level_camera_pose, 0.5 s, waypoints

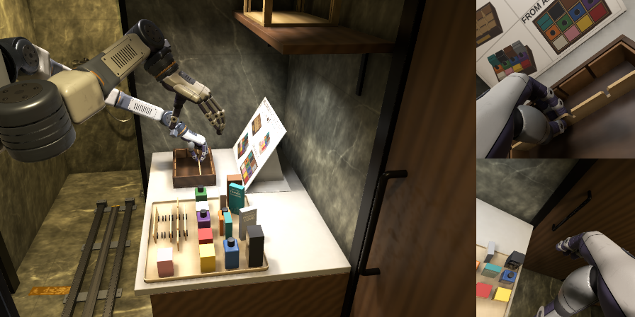R -97 325 785, 0 100 0, 100 0 -8, 96, tips 15 -12 123, 21 106 124, 4 106 125, -13 107 122, -28 104 102. L -162 719 1358, 6 100 1, -99 6 -15, 2, tips 15 -38 125, 25 -55 125, 6 -55 125, -10 -42 56, -22 -42 51. Base. Camera 772, 1 47 88, 100 -1 0
R476581446500600500600500492096t500500500i500500500m500500500r500500500l500500500 L459680589506600501401506485002t500500500i500500500m500500500r500500500l500500500 B500500500

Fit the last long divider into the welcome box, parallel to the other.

L459680589506600501401506485013t500506500i499494500m500494500r500501508l501502505
